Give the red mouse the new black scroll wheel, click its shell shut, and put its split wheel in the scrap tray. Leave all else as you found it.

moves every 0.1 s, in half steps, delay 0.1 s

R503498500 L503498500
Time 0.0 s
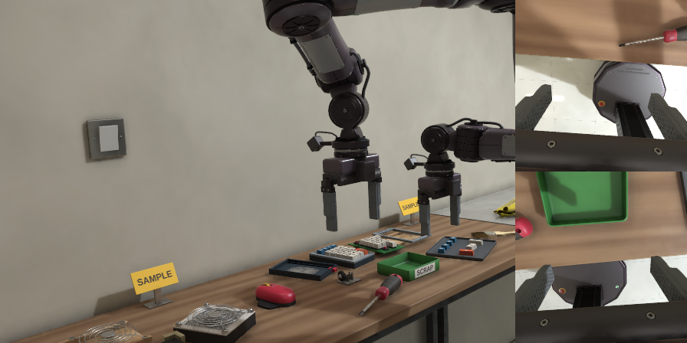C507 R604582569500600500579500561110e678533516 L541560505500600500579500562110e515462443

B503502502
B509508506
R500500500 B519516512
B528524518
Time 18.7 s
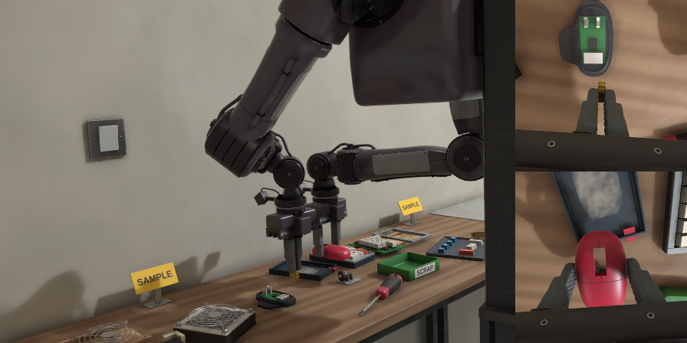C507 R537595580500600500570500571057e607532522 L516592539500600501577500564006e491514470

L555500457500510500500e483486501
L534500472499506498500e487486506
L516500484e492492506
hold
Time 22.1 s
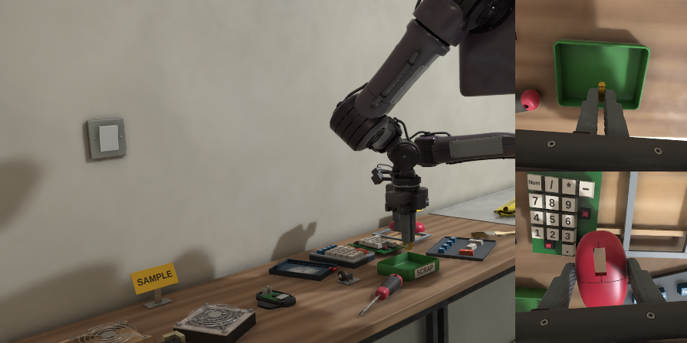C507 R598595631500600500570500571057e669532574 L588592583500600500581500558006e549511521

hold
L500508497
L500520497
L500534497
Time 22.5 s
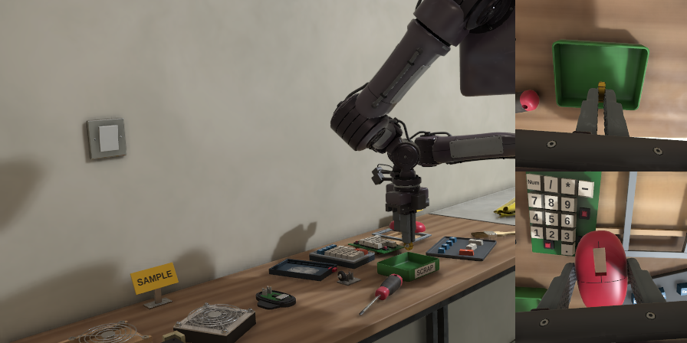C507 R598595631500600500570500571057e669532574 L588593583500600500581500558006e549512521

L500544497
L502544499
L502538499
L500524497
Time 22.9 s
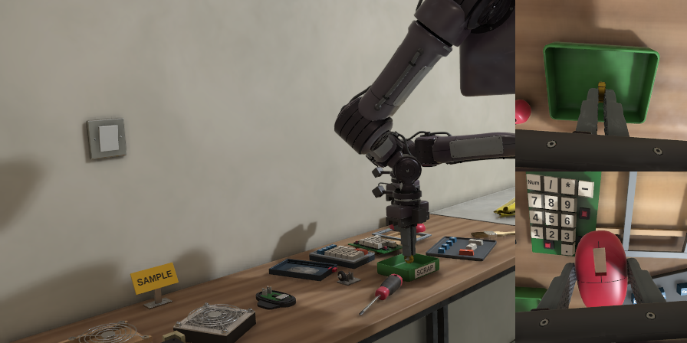C507 R598595631500600500570500571057e669532574 L588602583500600500581500558006e551513520

L500512497500500500516
hold
hold
hold
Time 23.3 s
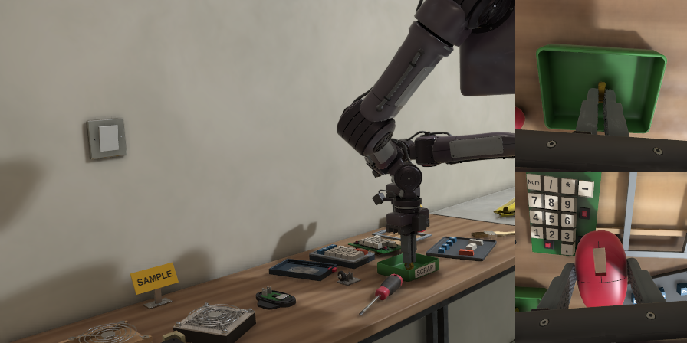C507 R598595631500600500570500571057e669532574 L588605583500600500581500558006e552514520

hold
L502500499
hold
hold
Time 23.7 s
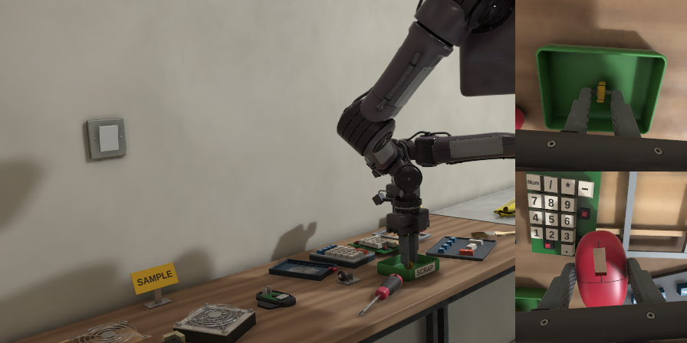C507 R598595631500600500570500571057e669532574 L588605583500600500581500558022e552514520

hold
L500492497
L499484498
L495472497
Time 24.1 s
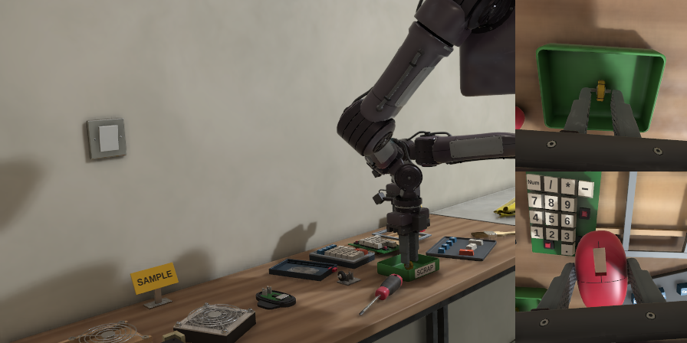C507 R598595631500600500570500571057e669532574 L588604583500600500581500558022e552514520

L489462493
L471458490
L453458484500502500500
L428468479500504500500e451472473
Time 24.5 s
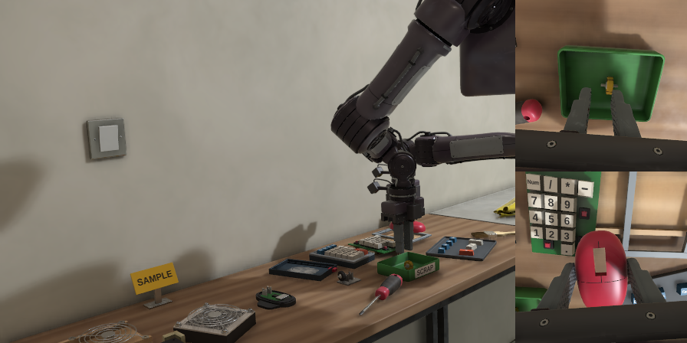C507 R599595631500600500570500571057e669532574 L584596582500600500581500558022e549513518

L409480474500506500500e439456470
L394492469500506500500e441454460
L389500467500506500500e455464455
L396504469500506500500
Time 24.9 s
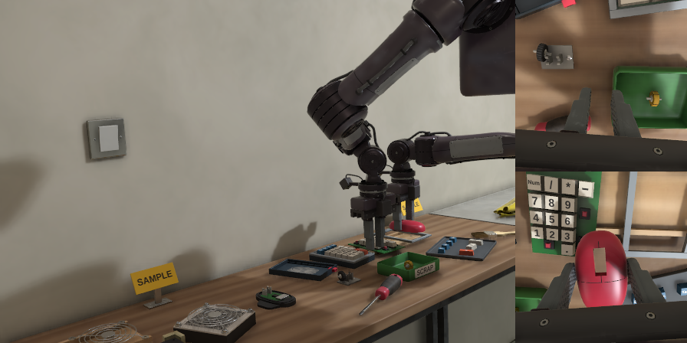C507 R598595631500600500570500571057e669532574 L562593576500600500584500555022e537505511

L411502475500506500500
L435502481500504500500
L460500489
L482500494
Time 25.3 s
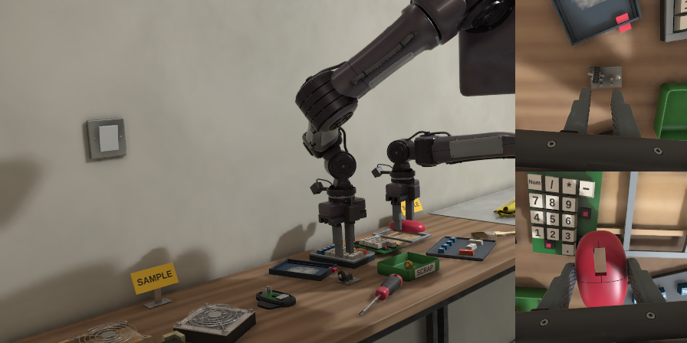C507 R598595631500600500570500571057e669532574 L545594571501600500586499551022e531500503

hold
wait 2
L502498499
hold
L501498502
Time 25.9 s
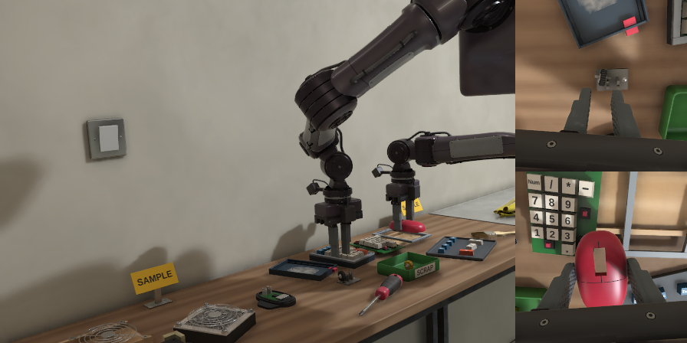C507 R598595631500600500570500571057e669532574 L543594571500600500586500551022e531499502

L503498500
hold
hold
L502504499500502500493
L502512499500504500500
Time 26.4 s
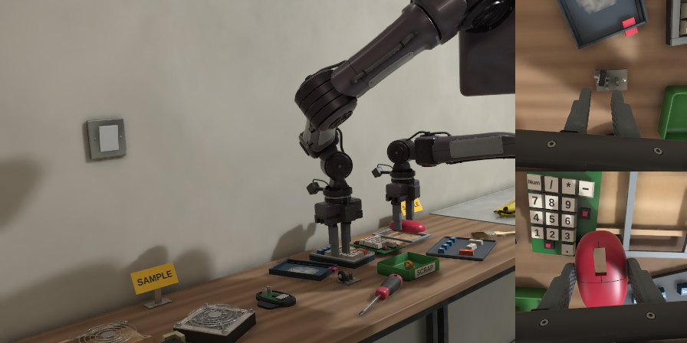C507 R598595631500600500570500571057e669532574 L544594571500600500586500552022e531499502

L501522502500508500500
L501530502501508502500
L500530500500506503500
L500528500498506501500
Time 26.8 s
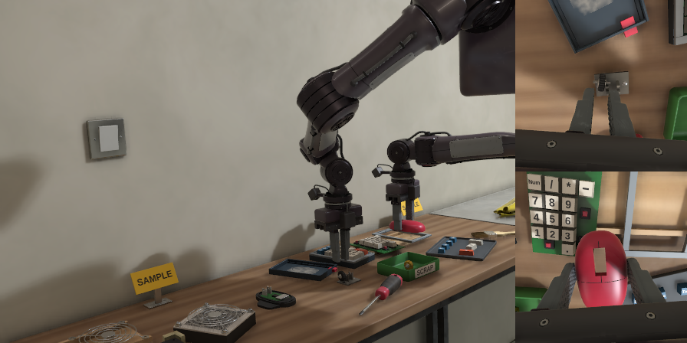C507 R598595631500600500570500571057e669532574 L543597571500600500588500548015e532501503

L503524500
L503518497
L502510499
L502506499
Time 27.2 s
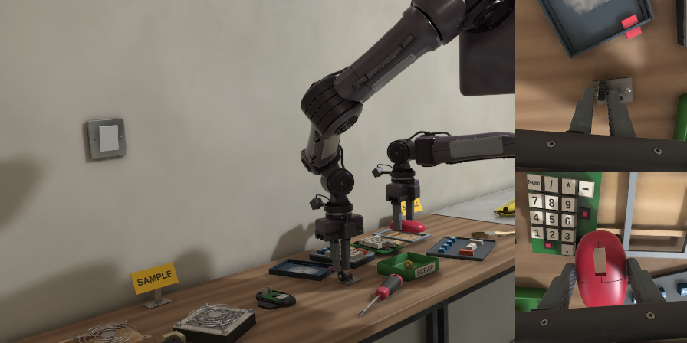C507 R598595631500600500570500571057e669532574 L543604571500600499589501545015e534503505

hold
hold
L500498500500500500494
hold
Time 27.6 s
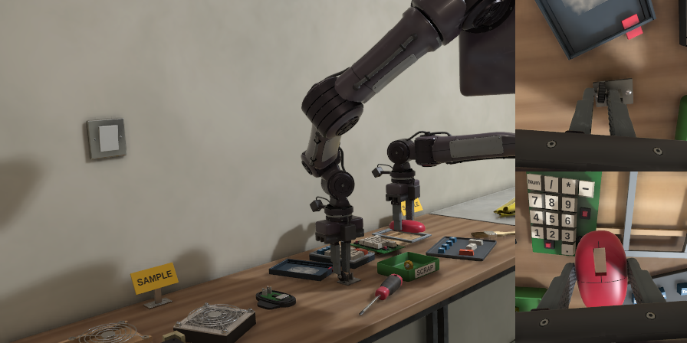C507 R598595631500600500570500571057e669532574 L544605571500600499589500545015e534503505

L502498499500500500494
hold
hold
L502498499501500502497
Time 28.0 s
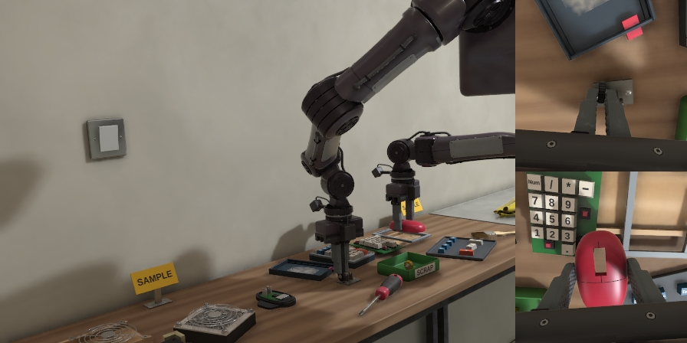C507 R598595631500600500570500571057e669532574 L543605572500600499589500545009e534503505

hold
hold
hold
hold
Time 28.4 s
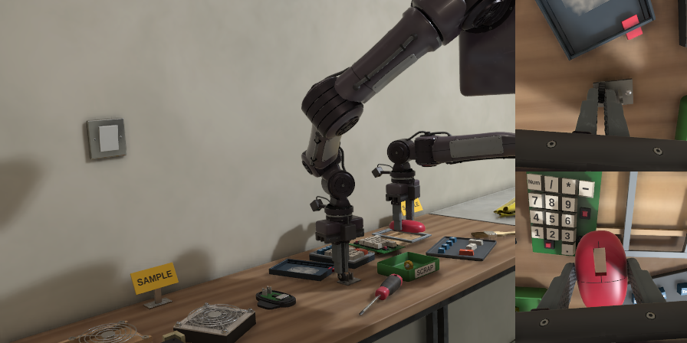C507 R598595631500600500570500571057e669532574 L543605572499600500589501545006e534503505

hold
L502500499502500499497
hold
L502500499500500500500
hold
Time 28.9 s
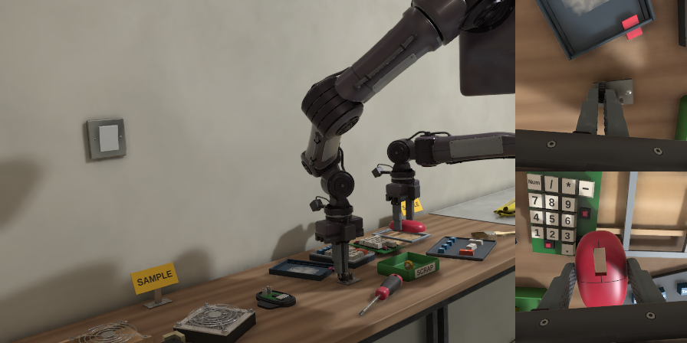C507 R598595631500600500570500571057e669532574 L543605571500600500589500545006e534503504

L502498499
L502492499
L502484499
L503470503
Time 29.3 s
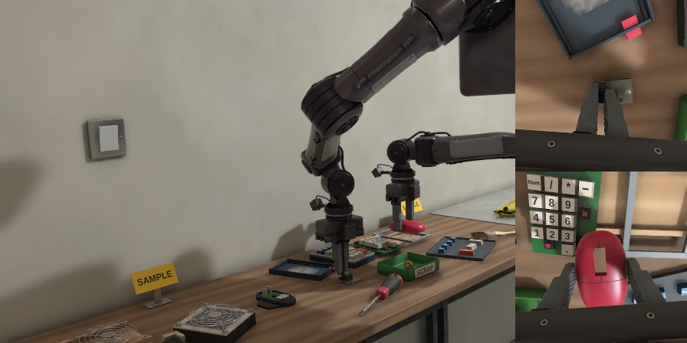C507 R598595631500600500570500571057e669532574 L543604572500600500589500545006e534503504

L505458509
L515454527500496500500e496486527
L525458546500488500500e505490547
L537468573500480500500
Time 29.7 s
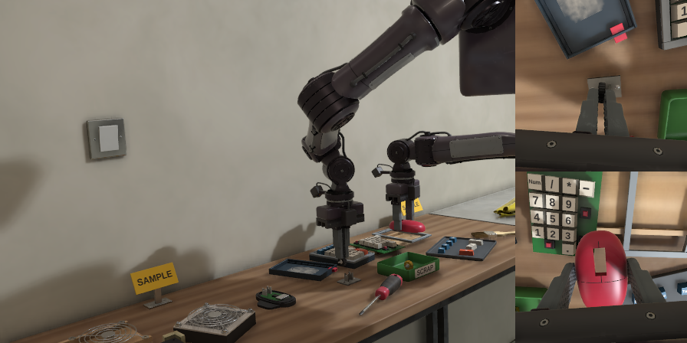C507 R598595631500600500570500571057e669532574 L545595576500600500588500547006e533500506

L546482590500472500500
L548490593500470500500
L543496584498472501500
L531498563500478500500
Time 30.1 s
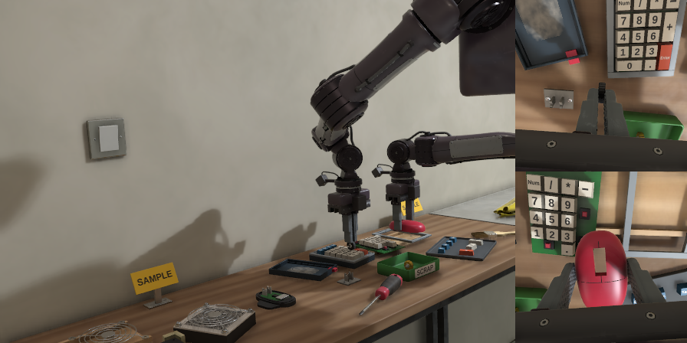C507 R598595631500600500570500571057e669532574 L555592595500600500577500564006e540501523

L521498537500486500500
L510498515
L503498503503498500500
hold
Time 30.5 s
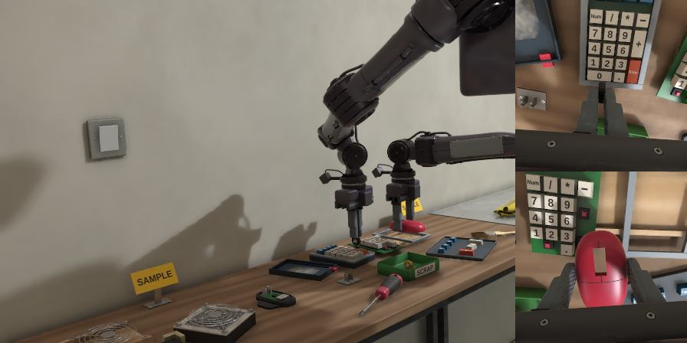C507 R598595631500600500570500571057e669532574 L559592603500600499570501571006e548501533

hold
hold
hold
B501503500
B502510500
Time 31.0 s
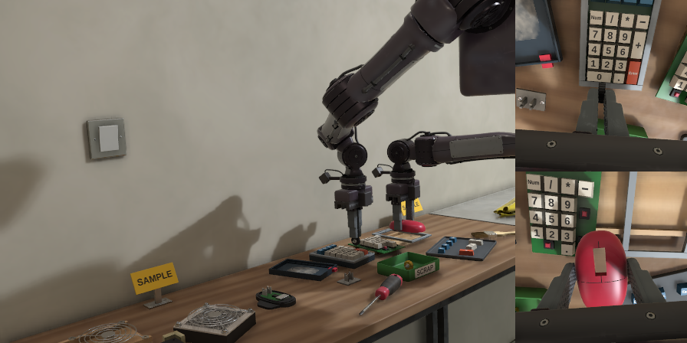C507 R598595631500600500570500571057e669532574 L559592603500600500570500571006e547501533

B504520500
B506531500
L495498491 B508541500
B510550501
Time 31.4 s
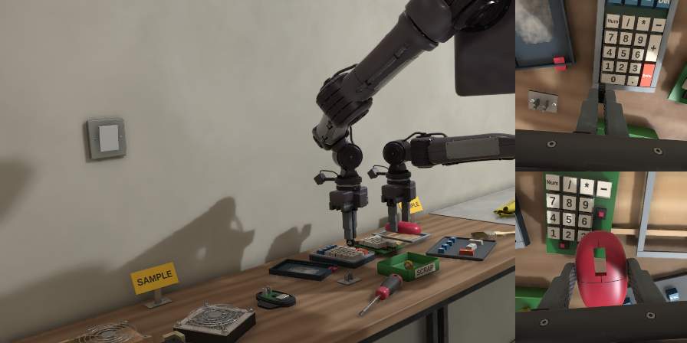C507 R593595627499600500570501571057e663532569 L553592598499600500570500571006e541501527

B512556501
B512559500
B512562500
B513563500
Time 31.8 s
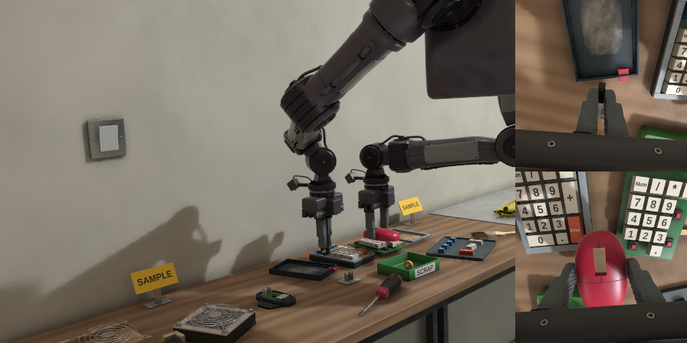C507 R576595612500600500570500572057e644532553 L536592584500600500570500571006e522501511

B513561500
B512558501
B511553501
B509547500
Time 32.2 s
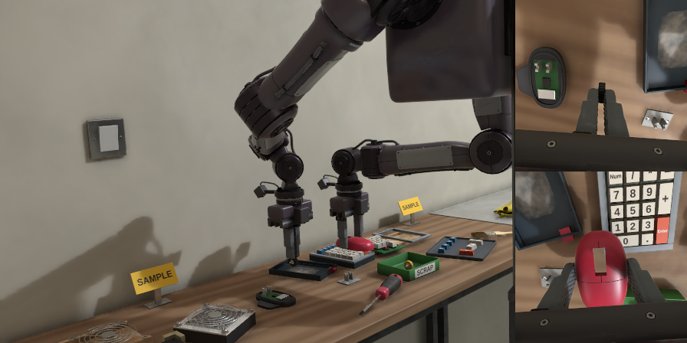C507 R551595592500600500570500572057e622532535 L512592564500600500570500571006e501501494

B508539500
B506529500
B504519500
B502509500
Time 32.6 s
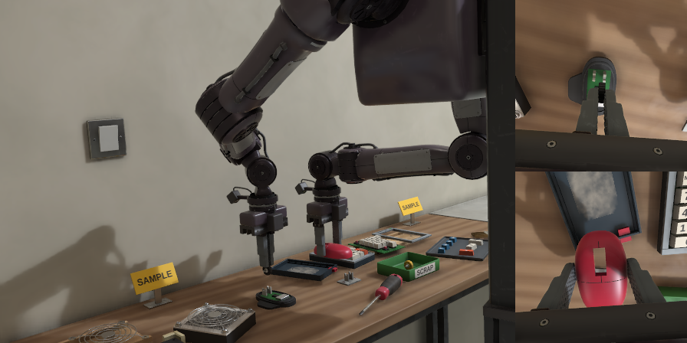C507 R537595580500600501570500572057e608532523 L497592552500600500570500571006e487501482

hold
hold
hold
hold
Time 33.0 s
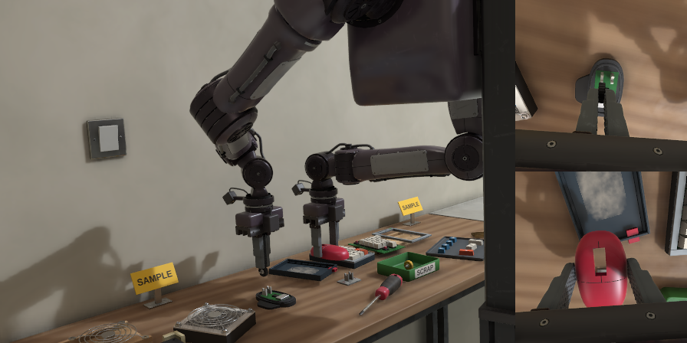C507 R536595579500600500570500572057e607532522 L496592551500600500570500571006e485501481

hold
hold
hold
hold
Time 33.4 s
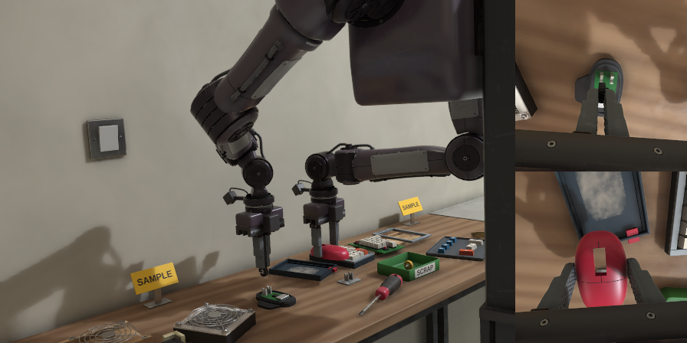C507 R536595579500600500570500572057e607532522 L496592551500600500570500571006e485501480

hold
L503504500
L505514503
L508524504
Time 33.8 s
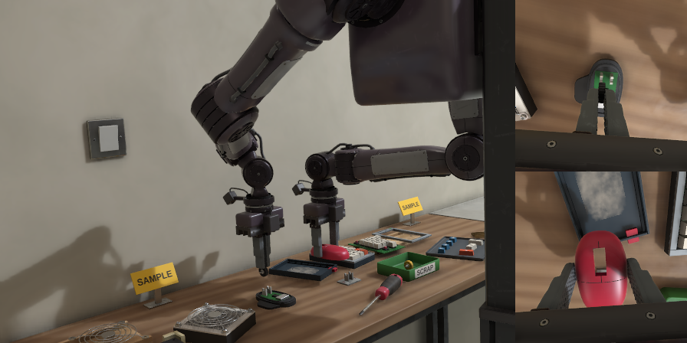C507 R536595579500600500570500572057e607532522 L496592551500600500570500571006e485501481

L507530505
L504532502
L502528499
L500522497
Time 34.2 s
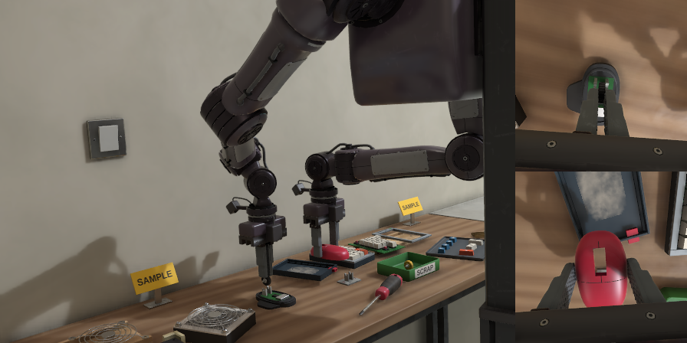C507 R536595579500600500570500572057e607532522 L497599552500600500570500571006e489502483

L500514497
L500508497
L500504497500500500515
hold
